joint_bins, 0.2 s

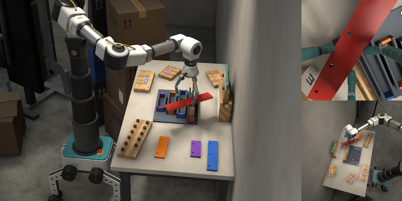R joints 71 42 -80 89 75 -86 -78, 629 -254 139, 0 0 -100, -57 82 0, 54, tips 0 -40 199, 26 15 199, -26 15 198. Torso joints 521. Base. Camera 669 -2069 1381, -10 82 -57, 99 13 0

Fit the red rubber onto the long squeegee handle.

131 118 124 127 128 128 80 57 128 128 128 128 128 128 128 128 128 128 128 128 128
